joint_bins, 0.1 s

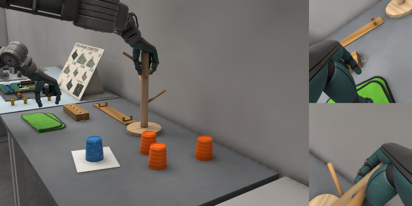R joints 78 27 -88 84 46 -62 62, 669 -64 1044, 5 3 -100, 99 9 5, 20, tips 13 28 124, 21 60 124, 3 65 125, -13 59 122. L joints -6 36 -40 134 -9 -84 58, 360 143 912, 1 0 -100, -99 -11 -1, 33, tips 15 -14 124, 15 -80 125, 7 -44 74, -10 -40 66. Torso joints 453. Base. Camera 6 -1094 1262, 55 79 -27, 82 -57 2

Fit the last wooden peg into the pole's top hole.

133 131 133 133 133 130 119 13 128 128 128 128 128 128 128 128 128 128 128 128 128 128 128 128 128 128 128 88 128 128 128 128 128 128 128 128 128 128 128 128 128 128 128 128
